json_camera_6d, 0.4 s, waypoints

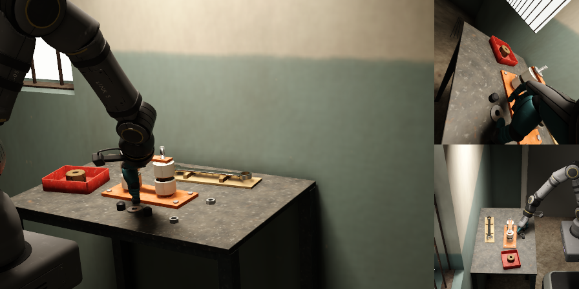R -169 113 1409, 7 96 28, -22 -26 94, 23, tips 13 15 90, 13 64 91, 5 36 62. Base. Camera 1319, -6 -96 -28
{"arm": {"position": [-0.169, 0.113, 1.409], "rotation": [-0.973, 0.126, -0.193, -0.220, -0.260, 0.940], "gripper": 0.023, "thumb": [0.013, 0.015, 0.090], "index": [0.013, 0.064, 0.091], "middle": [0.005, 0.036, 0.062]}, "base": [0.000, 0.000, 0.000]}

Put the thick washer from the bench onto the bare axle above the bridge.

{"arm": {"position": [-0.168, 0.140, 1.418], "rotation": [-0.973, 0.126, -0.194, -0.221, -0.260, 0.940], "gripper": 0.023, "thumb": [0.013, 0.015, 0.090], "index": [0.013, 0.064, 0.092], "middle": [0.005, 0.036, 0.062]}, "base": [0.000, 0.000, 0.000]}
